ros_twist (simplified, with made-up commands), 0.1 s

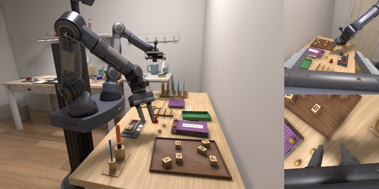R 486 -210 865, 41 -30 -86, -59 -81 1, 38. L 387 227 1102, 37 -92 -16, -93 -38 4, 110. Base. Camera 719 -820 1172, -37 88 -28, 93 38 -4

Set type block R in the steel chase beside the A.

right_twist: {linear: {x: 0.148, y: -0.039, z: -0.001}, angular: {x: -0.01, y: 0.01, z: 1.17}}
right_gripper: {position: 0.038}
left_twist: {linear: {x: 0.000, y: 0.000, z: 0.000}, angular: {x: 0.00, y: 0.00, z: 0.00}}
left_gripper: {position: 0.110}
cmd_vel: {linear: {x: 0.000, y: 0.000}, angular: {z: 0.00}}
